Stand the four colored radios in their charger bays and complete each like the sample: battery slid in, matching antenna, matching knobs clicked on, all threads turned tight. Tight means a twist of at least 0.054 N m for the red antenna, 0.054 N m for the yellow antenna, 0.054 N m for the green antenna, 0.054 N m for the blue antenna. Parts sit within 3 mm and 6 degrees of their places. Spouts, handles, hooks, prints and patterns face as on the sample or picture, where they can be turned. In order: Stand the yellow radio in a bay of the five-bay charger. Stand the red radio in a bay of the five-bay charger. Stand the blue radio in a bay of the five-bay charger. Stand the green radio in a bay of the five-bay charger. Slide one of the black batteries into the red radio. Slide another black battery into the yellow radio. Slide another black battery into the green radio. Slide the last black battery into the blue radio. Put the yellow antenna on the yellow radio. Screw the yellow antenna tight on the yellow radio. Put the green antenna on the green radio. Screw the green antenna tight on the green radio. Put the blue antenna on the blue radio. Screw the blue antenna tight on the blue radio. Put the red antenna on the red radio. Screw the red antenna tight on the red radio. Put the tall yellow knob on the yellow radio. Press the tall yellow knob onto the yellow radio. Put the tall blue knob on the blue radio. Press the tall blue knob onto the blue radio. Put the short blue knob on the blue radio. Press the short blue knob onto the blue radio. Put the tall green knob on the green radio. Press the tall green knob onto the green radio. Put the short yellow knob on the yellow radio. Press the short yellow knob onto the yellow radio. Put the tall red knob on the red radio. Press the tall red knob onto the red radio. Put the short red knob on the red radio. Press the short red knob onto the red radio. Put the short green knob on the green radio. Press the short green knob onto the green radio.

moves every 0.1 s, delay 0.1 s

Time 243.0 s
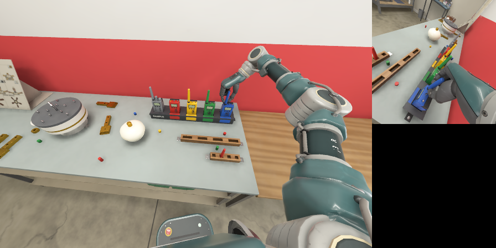C549 R554605380501599485400500496003t515534624i516562625m507543574r490540566l478539559e588557312 E491550

R500500498500515500500t500501500i499500500
R500500498500526500500t500507498i500494498m500500499r500500499l501500499
R501501499501536500500t502513496i502489496m500500497r500500497l501500497
R501500499501544500500t502515494i502486495
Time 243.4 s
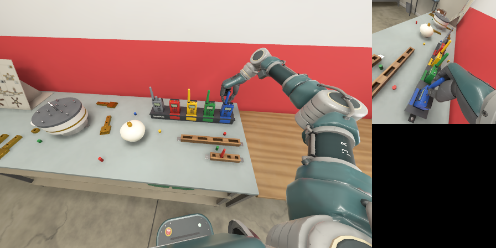C549 R554605380498599484402501518001t515535625i516560625m507543574r490540566l479539559e595557307 E491550

R501500498501549500500m500500497r500500497l501500497
R500500498501547501500t502515495i503485495m500500497r500500497l501501497e527490470
R500500498501543501500m500500497
R500500498500540501500m500500497r500500497l500500498
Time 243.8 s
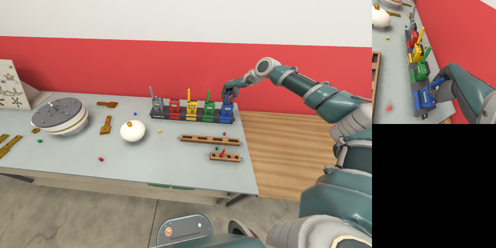C549 R554605380489599490433500575000t515536624i516559625m507543570r490540562l479539555e609555293 E491550

R500500498500539500500m500500497l500500498
R500500498500540500500m500500497r500501497l500500498
R499500498500541500500
R499500498501543500500t503515495m500501497r500501498l500501499
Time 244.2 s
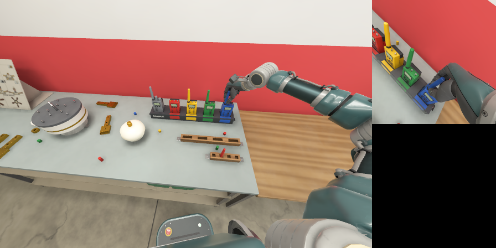C549 R554605380485599498485500599000t515536624i517559625m507543566r490540559l479540553e612552288 E491550

R499500499501546500500
R499499499500549500500
R499500499500551500500m500501499r500501499l500501499
R499500498500551500500
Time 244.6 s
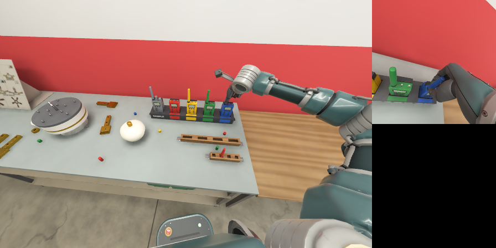C549 R554605380486599508548500588000t515536624i517559625m507544563r490541557l479541552e608552294 E491550

R498500498500551500500
R498500498500552500500t503515495r499501499e461502534
R498500498499549500500
R498500498499543500500e465496525
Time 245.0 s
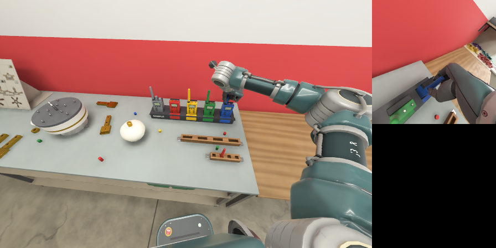C549 R555605380495599516595500532001t515536624i517559625m507545563r490542556l478542551e594553308 E491550

R498500498499532500500
R499499498500517499500
hold
hold
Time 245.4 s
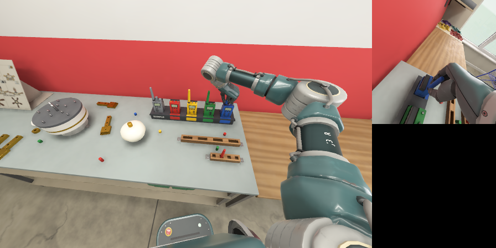C549 R555606380503599516599499487001t515536624i517559625m507545563r490543556l478542551e584553314 E491550

hold
R499500499500498500500t502509497i500491497
R499500499500494500500t500502500i500498500
R500500499500485500500t500499500i500501500
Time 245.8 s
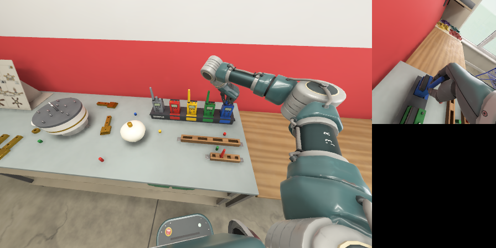C549 R554606380503599516599499487001t515536624i517559625m507545563r490543556l478542551e584553315 E491550

R501500499500475500500t500499500i500502500
R502499500500462500500t500499500i500502500
R502499500500451500500t500498500i500503500
R501499500500446500500t500493500i500506500m500499503r500499502l500499502
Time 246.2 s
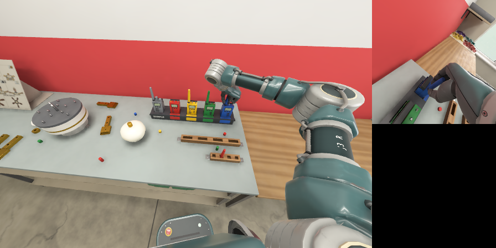C549 R555606380497599516597500522005t515533625i517561626m507545563r490543556l478542551e592553309 E491550

R500499500500445500500t500493499i499505500m500498507r500499504l500499503
R499498500500444500500m500498507r501497505l501497504
R499498500500445500500t500499500m499499507r500499506l501499505
R500498501500450500500i499500500m499500505
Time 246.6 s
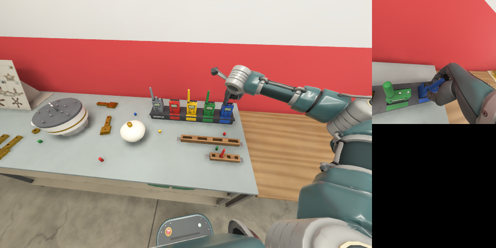C549 R554606380487599508552500585013t515526624i516567626m507543569r490541560l478540554e607553295 E491550

R500498501501456500500m500500502r500501503l500500503
R499499501500459501500m500501502r500500502
R498498501500461501500r500500502l500500502
R498498501501461501500
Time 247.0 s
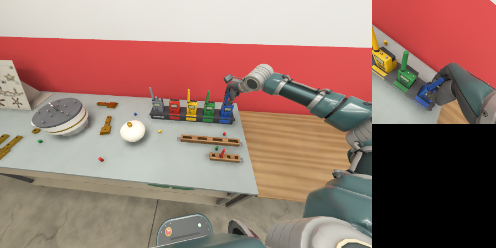C549 R554606380486599497488501599013t515527625i515567626m506543573r490541565l478539558e612554288 E491550

R498498500501460500500
R498498500500458500500e486504519
R498498500500456500500
R497499499500452500500
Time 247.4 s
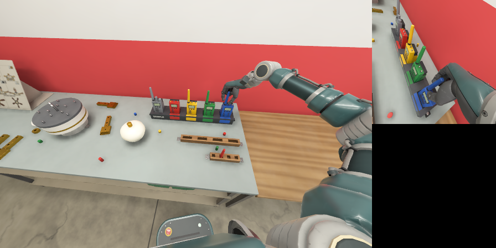C549 R554606381489599490436501576013t515527625i515567626m506544574r490541566l478539559e609556293 E491550

R497500498500448500500
R497499498500452500500
R497499498500462500500
R498499497500478500500
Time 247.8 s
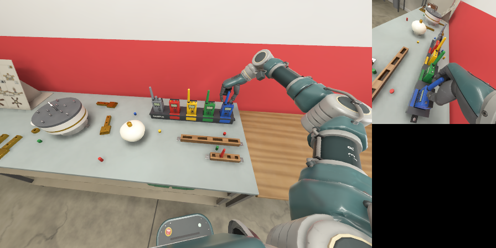C549 R554605380497599485401500517013t515527625i515567626m506544574r490541566l478539559e594558307 E491550

R499499497500491499500
hold
hold
Rt500503500i500497500
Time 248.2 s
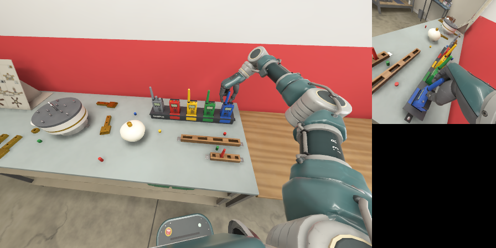C549 R554605380501599485400500496013t515527625i515567626m506544574r490541566l478539559e588558311 E491550

R500499498500501500500t500506500i500494500
R500499498i500494500
Rt500505500i500494500
Rt500505500i501494500
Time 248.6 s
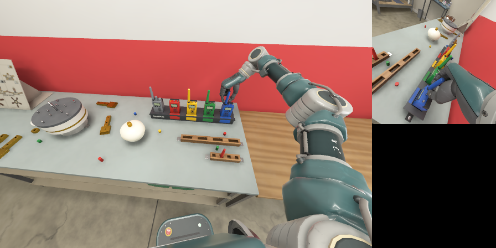C549 R554605380501599485400500497006t515531625i515562626m506544574r490541566l478539559e589558311 E491550

Rt500505500i500498500
R499500498500501500500t500501499i500497499
R499501498500502500500t501511496i502487495m500500499r500500499l501500499
R500501498500508500500t502522491i504476490m500500497r500500497l501500497
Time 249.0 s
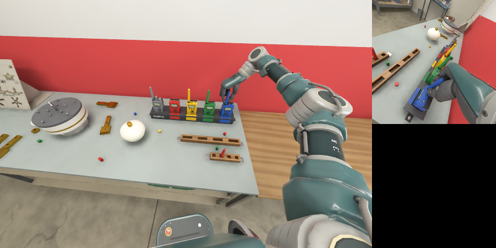C549 R554605380500599485400500498002t515534625i515560626m506544574r490541566l478539559e589558311 E491550

R500501499500517500500t504529487i506470485
R501500498500528500500m500500497r500500497l501500497
R501500498500538499500m500500497r500500497
R501501498500545499500t507528488m500500497l501501498e536495465
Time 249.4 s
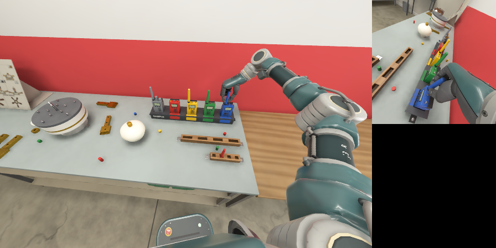C549 R554605380497599485402500521000t513536624i517557625m506544571r490541563l479539556e596559306 E491550

R502501499501549500500m500500497r500500497l500500498
R502500498501547500500
R501501498501543500500t507528487i505472486m500500497r500501497l500500498
R500501498501541500500
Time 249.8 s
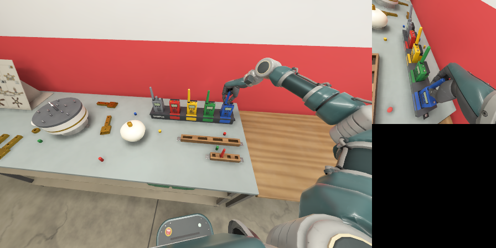C549 R555605380489599489436501577000t513536624i516557625m506544567r490540559l479540554e609556293 E491550

R500501498501540500500t508528487m500500497r500501498l500501498
R500501498500540500500
R500501498500541500500m500501498r499501498l500501499
R500501498500544499500
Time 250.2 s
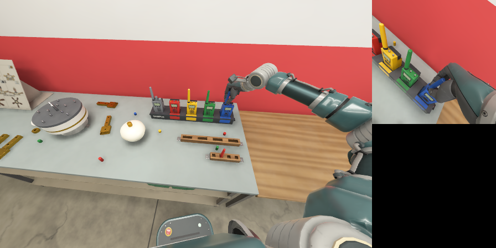C549 R555606380484599498490500599000t514536624i516557625m506544564r490542557l479541552e613555288 E491550

R499500497500547499500
R499500497500551499500e478500528
R498500498500553500500
R498500498500548499500
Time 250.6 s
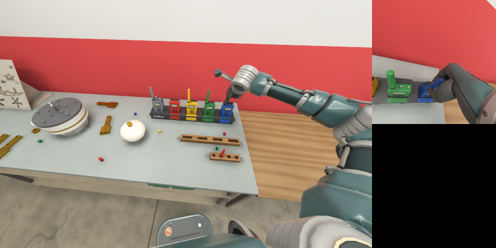C549 R555606380487599508554500584001t516536624i516557625m506545563r490542556l478541551e607555295 E491550

R498500497500538499500e472500527
R499500497500523499500
hold
R501500498499502500500t509525489i504475488m500500499r500501500l500501500
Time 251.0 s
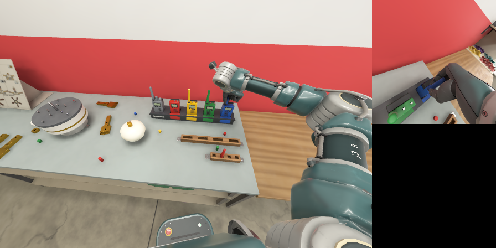C549 R555605380494599515590499544000t512536624i517557625m506545563r490542556l478541551e597555305 E491550

Rt510528487i505472486
R499500499500501500500
R499501499500508500500
R499501499500516500500t511528488
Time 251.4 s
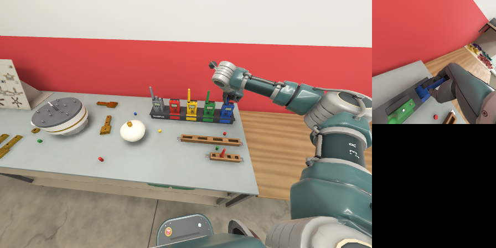C549 R555605380494599515591500542000t512536623i517557625m506545562r490543556l478542551e597555306 E491550

R498501499500521500500
R498500498500522500500
R499500498500523500500t512529487i505474487e483499512
R499500498499522500500e482493512
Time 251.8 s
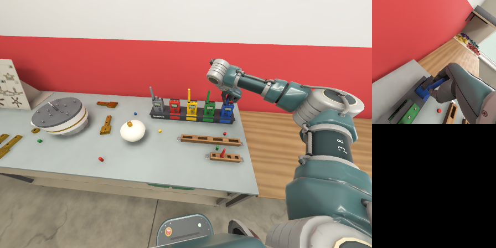C549 R555605380497599516599500517000t512536624i517556625m506545562r490543556l478542551e591556310 E491550

R499500498499514499500
R499500499500506499500
R500500498t516529487
hold
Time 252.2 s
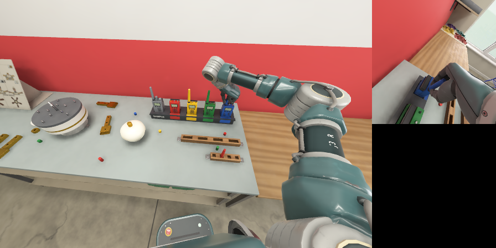C549 R555606379501599516600499496000t510536623i516556625m506545562r490543556l478542551e586554313 E491550

hold
R500500499500505500500e496495503
R499500499500511500500t517530486i505475488
R499500499500514500500
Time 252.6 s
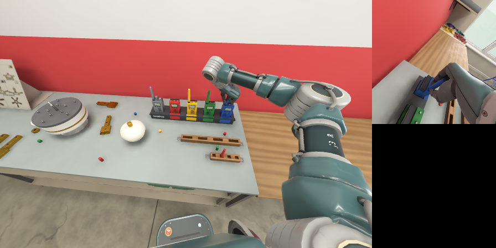C549 R555605379501599516600499495000t510536623i516556625m506545562r490543556l478542551e585553314 E491550

R499500498499514500500
R499500498500510500500t518530486
hold
Rt519530486
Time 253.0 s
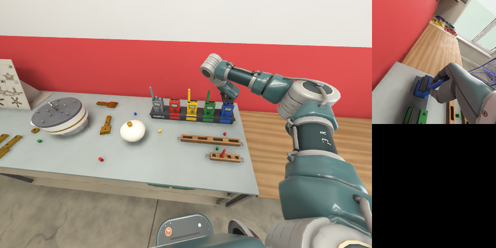C549 R555605379504599515597500476000t509536623i517556625m506545562r490543556l478542551e582554316 E491550

hold
Rt516524490i503480491
Rt507510497i501492497
Rt500499500i501500500
Ri501501500
R499498499t501499500i500502500
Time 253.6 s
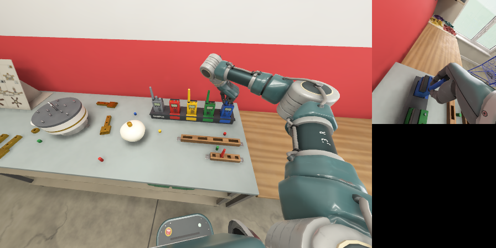C549 R555605379504599516597500475002t509534623i518556625m506545562r490543556l478542551e581554316 E491550

R499487499t501499500i499502500
R499474499t502496500i499505500m500500501r500500501l500500501
R499460499t503492501i498510500m500499505r500498503l501498503e494441497
R499454498500499500500t504493501i499508500m500499504r500497504l501497504
